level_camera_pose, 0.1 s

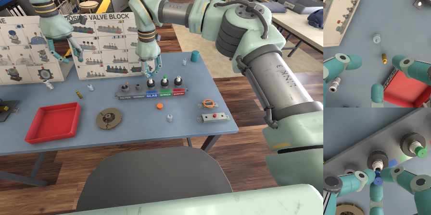R -52 369 477, 0 100 0, 60 0 -80, 8, tips 0 -11 145, 12 7 147, -11 5 145. L -357 300 491, 0 100 0, 93 0 -38, 45, tips 0 31 147, 26 -16 146, -26 -15 147. Base. Head -6 52. Camera 487, 0 79 61, 100 0 0
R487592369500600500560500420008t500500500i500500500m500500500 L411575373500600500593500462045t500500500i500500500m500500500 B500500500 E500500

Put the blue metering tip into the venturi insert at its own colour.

R487593369500600500560500420000t499505498i493496496m508495496 Lm499501500 E501500
